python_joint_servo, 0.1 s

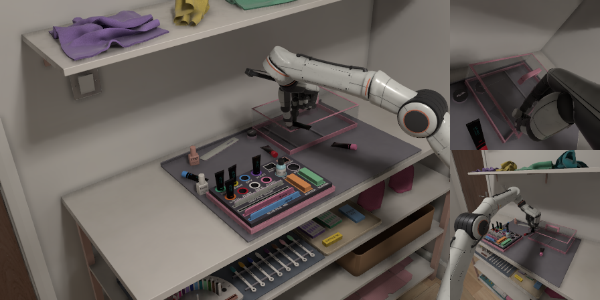R joints 5 41 47 -73 107 52, 750 -201 120, 1 -3 -100, -2 -100 3, 5, tips 21 46 177, 22 82 179, 10 63 90, -15 60 80, -31 59 73. Torso joints 297. Base. Camera 153 1184 931, 45 -72 -52, -86 -51 -5
arm.servo_j([0.090, 0.717, 0.826, -1.268, 1.873, 0.907])
arm.gripper.move(0.005)
arm.move_thumb(0.021, 0.046, 0.177)
arm.move_index(0.022, 0.082, 0.179)
arm.move_middle(0.010, 0.063, 0.090)
arm.move_ring(-0.015, 0.060, 0.080)
arm.move_little(-0.031, 0.059, 0.073)
torso.move(0.297)
base.move(0.000, 0.000, 0.000)

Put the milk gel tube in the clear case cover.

arm.servo_j([0.092, 0.715, 0.831, -1.263, 1.867, 0.910])
arm.gripper.move(0.000)
arm.move_thumb(0.023, 0.061, 0.173)
arm.move_index(0.025, 0.067, 0.174)
arm.move_middle(0.010, 0.064, 0.089)
arm.move_ring(-0.015, 0.061, 0.079)
arm.move_little(-0.030, 0.059, 0.073)
